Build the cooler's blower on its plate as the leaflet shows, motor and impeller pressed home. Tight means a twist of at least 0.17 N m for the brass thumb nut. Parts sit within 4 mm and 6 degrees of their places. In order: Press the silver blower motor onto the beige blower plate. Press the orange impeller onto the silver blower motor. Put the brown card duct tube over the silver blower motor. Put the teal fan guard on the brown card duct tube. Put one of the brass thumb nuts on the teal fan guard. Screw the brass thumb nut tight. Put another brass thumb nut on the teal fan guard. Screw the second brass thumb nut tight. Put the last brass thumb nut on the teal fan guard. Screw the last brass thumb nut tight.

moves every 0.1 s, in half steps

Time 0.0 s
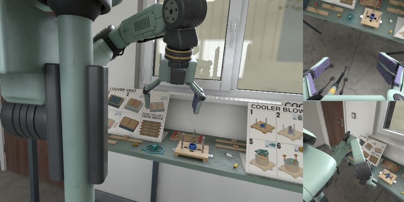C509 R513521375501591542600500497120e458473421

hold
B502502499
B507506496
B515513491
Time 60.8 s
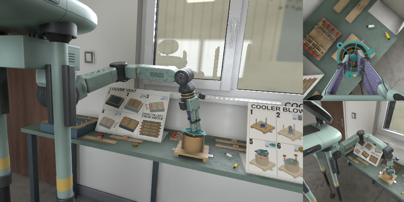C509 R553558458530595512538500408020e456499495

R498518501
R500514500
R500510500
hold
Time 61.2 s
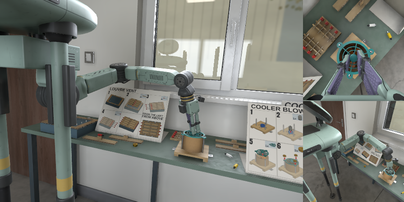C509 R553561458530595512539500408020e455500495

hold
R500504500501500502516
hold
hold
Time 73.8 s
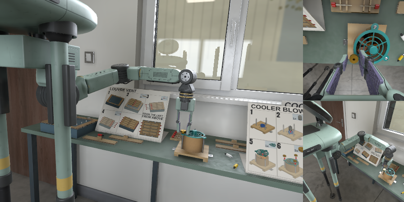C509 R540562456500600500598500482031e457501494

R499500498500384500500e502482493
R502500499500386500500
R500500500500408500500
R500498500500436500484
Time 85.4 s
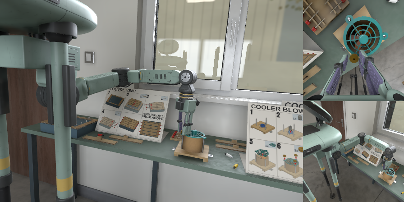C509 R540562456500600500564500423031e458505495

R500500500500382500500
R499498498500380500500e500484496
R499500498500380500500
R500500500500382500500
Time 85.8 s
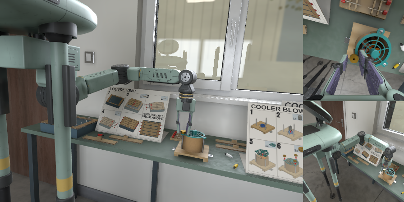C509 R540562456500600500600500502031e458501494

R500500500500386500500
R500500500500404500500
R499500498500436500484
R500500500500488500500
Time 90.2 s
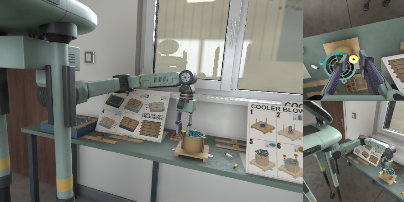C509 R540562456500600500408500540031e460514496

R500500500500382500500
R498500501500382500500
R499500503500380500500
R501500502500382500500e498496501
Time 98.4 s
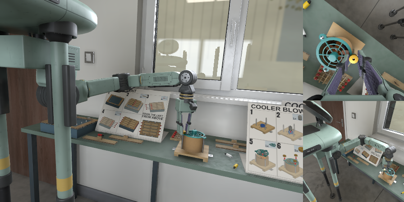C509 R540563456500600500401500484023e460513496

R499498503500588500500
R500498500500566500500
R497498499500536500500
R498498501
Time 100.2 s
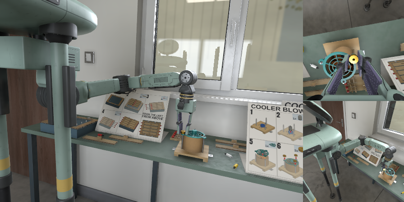C509 R540563456500600499416500554022e460515496

R498498501500592500500
R500498500502582499500
R498498501500562500500
R498498501500534500500
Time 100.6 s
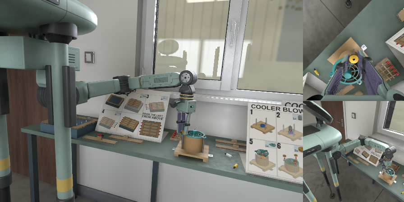C509 R540563456500600499455500589022e460516496

R498498501
hold
hold
hold
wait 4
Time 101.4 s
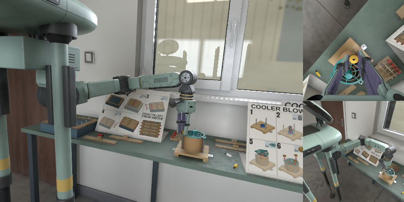C509 R540563456500600500457500590022e460516496

hold
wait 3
R498498501500500500512
hold
hold
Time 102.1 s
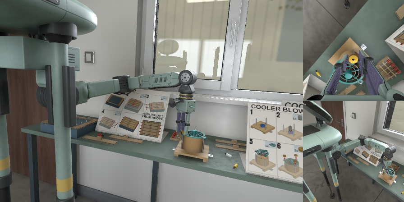C509 R540562456500600500457500590033e460516496

hold
R498486501
R494462502e494466500
R472446511500496500500e473446508
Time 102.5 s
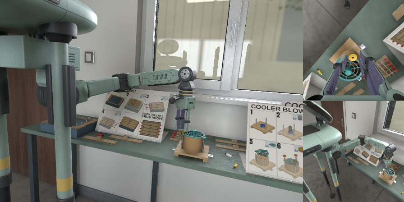C509 R539557457500600500457500590034e459513496

R439444524503494501500e442448523
R411460537503490501508e414460534
R398482542502482499500e397476539
R393498544504476499500e389488535
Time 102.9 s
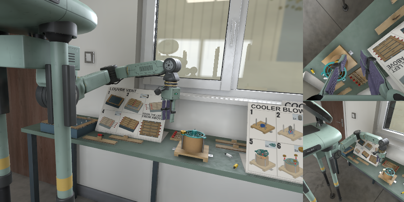C509 R522550463501600502449499586039e442504502

R391506545506472500500
R396506541506468498500
R396506541507462495500
R398506542509460494500
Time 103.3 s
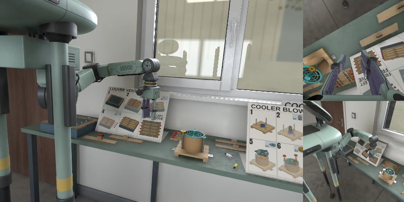C509 R497551474504600508428497569042e417503507

R399506544510460494500
R398508542510460492500
R400508542509460490500
R398506542507458491500
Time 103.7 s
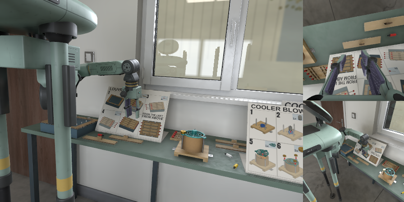C509 R475553483507598517410499544042e389503504

R400506542506458489500
R400506542506460489500
R400506542507462491500e383532439
R397506543505460491500e388538428
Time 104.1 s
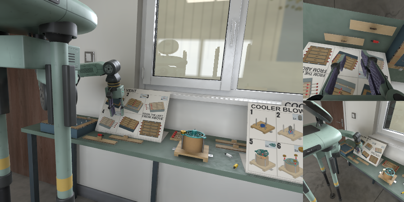C509 R453554492510597524401506516042e362509493

R398506542503460492500
R397506543503458492500
R398506542502460493500
R400506542502460493500
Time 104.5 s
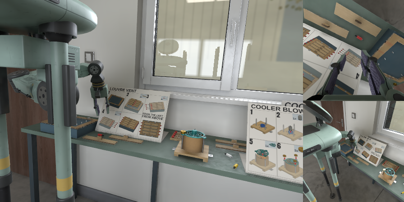C509 R430555501508596528402513485042e340517474

R398508542502458495500
R396508541501458497500
R398506542499460498500
R398506542499460498500
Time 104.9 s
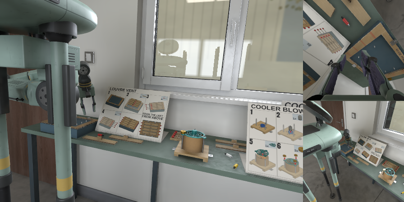C509 R408557511502595530412516456042e329523455

R398506540500460500500e478518444
R400506540502460499500
R400506542503460501500
R400506542503460501500
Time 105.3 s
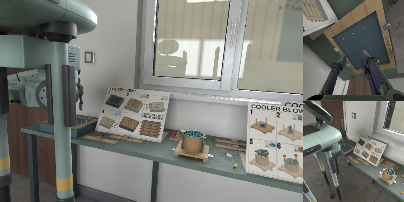C509 R388558518495595530426517434042e325526444

R400506542503458501500
R400504542504460500500
R398504542504462500500
R398506542504464500500e498508490
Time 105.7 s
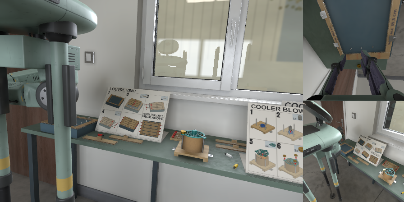C509 R363559528486595529452519414042e324526438

R395506544507466502500
R395512546506474500500
R395522546506480500500
R411540542506486500500
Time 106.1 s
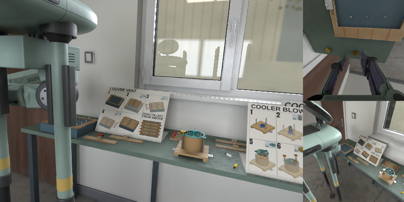C509 R340564538481594529469523408042e324528437

R431558538504490500500
R459560527
R483550517503498501500e504530505
R495534510e504524505
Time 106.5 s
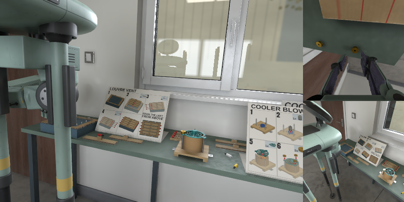C509 R332575542480593530473524407042e325534437

R500520504
R501510502
hold
hold
hold
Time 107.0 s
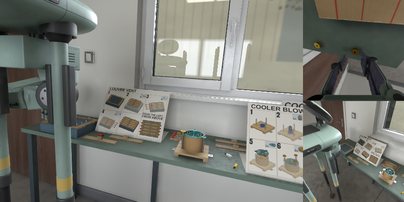C509 R332577543480593530473524407042e325536437

R498508505491498493500
R495516509479496485500
R495518509470496479500
R497516508468494478500
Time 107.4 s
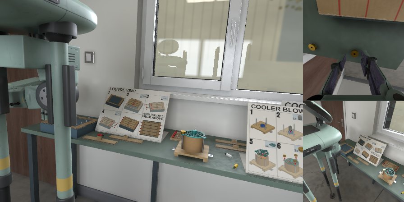C509 R331580544489598517477514404042e327534445

R500518504471494481500
R500524504477494485500
R499524503488496492500
R500522500497500497473
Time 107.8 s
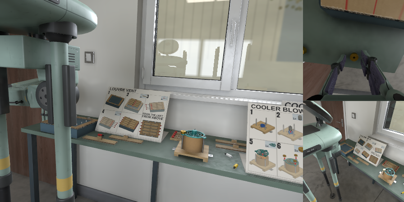C509 R331585545500600500482500402042e330533455

hold
R500504500
hold
hold
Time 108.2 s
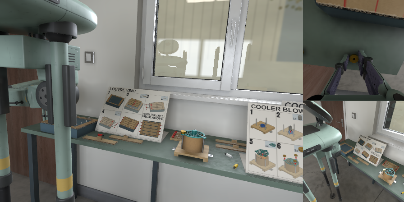C509 R331586545500600500481500402023e330534455

hold
hold
hold
R500496500500500500490
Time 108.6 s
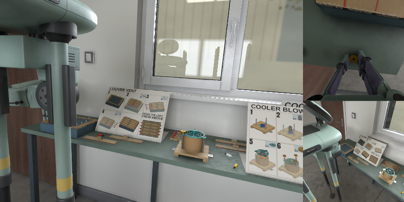C509 R331586545500600500481500402022e330534455

R500472500
R504444499500498500500
R519418495500494500500
R539408489500492500500e493440494
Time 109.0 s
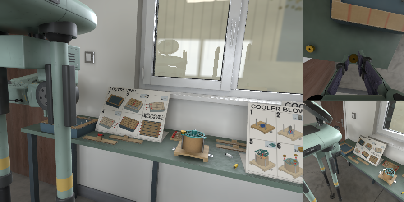C509 R334573544500600500484500401022e330529455

R569424479502486499500
R595454469501480497500e492446475
R609476466503474497500
R610488463504468494500
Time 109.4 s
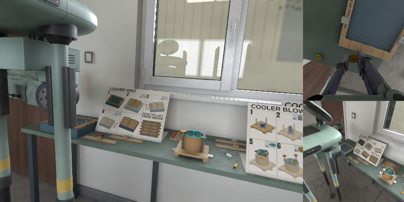C509 R354563538500600503500503400022e328518451

R611494465508462493500
R609496466510460492500
R607494466511460489500
R607494466510458487500
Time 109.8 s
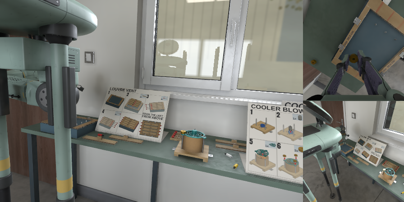C509 R378562530503599512530510405022e327517449

R605494467510458487500e500510506
R605494467510458487500
R608494468509456486500
R607494466507458486500
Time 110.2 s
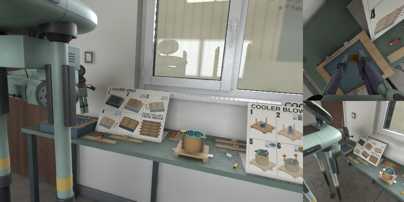C509 R398561524506598520556513418022e328518452

R607494466507458484500
R607494466507458484500
R610492467505458485500
R607492466500460485500
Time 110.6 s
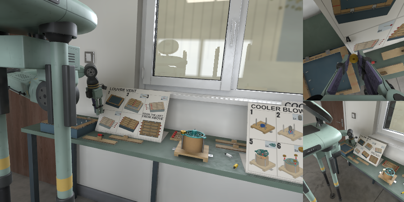C509 R424559516509596527582509443022e334513463

R607492466499460486500
R609494466497458486500e569472587
R607494466495458487500
R606494464493458488500
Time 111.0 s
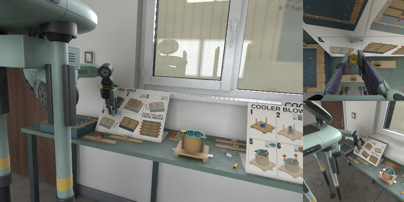C509 R447557508509596528596499471022e349506482

R608492464491458488500
R609492466491456488500e610476573
R606492464489456489500e614494567
R605494465488458492500e619496556
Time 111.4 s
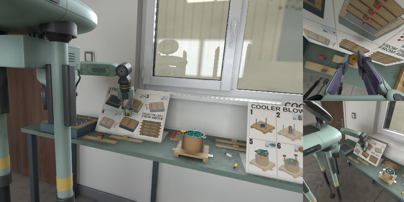C509 R471556500508597523600491503022e373501498

R603494466486460493500e617484540
R603492466485458495500e617480529
R602492464485458495500e616486521
R605492465486458497500e615492515
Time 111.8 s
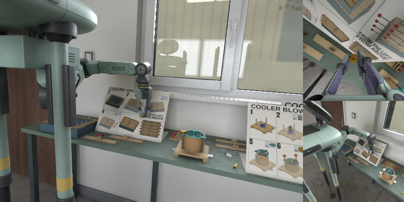C509 R491555494505599515594490532022e400497505

R603494466486460497500e612494505
R603494466486460497500
R605492465487458499500
R606492464489460500500
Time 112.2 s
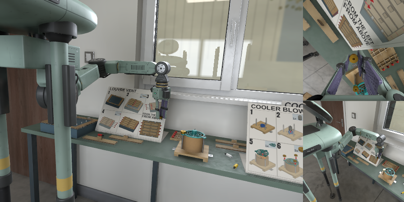C509 R516553485501600505578496563022e425496505

R608492464492466501500
R613492464494470500500
R613494464496474500500
R613496464497480499500
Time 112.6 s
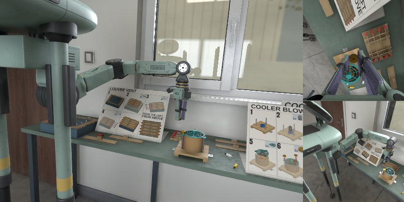C509 R537552478499600500564501577022e450496497

R609508466499486498500
R592518472501492497500
R560526483
R528530493
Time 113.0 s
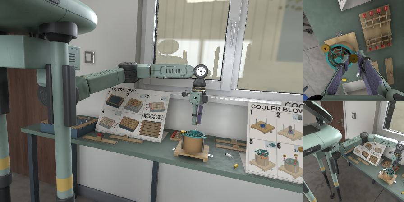C509 R558556471499600500558501582022e469499486

R509526501
R503518501
hold
hold
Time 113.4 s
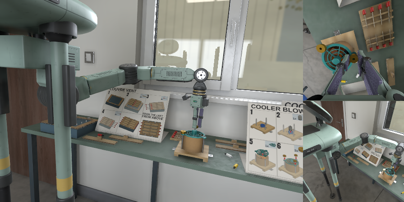C509 R558559471500600500558500581022e469501486

R499500503
hold
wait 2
R498502501
R499506503
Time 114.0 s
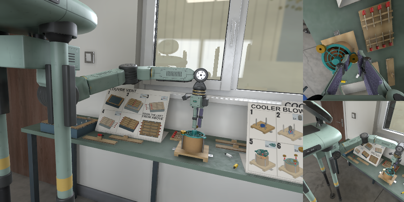C509 R558559472500600500558500581022e469501486

R499508503
R500508500
R500506500
R500504500499504498500
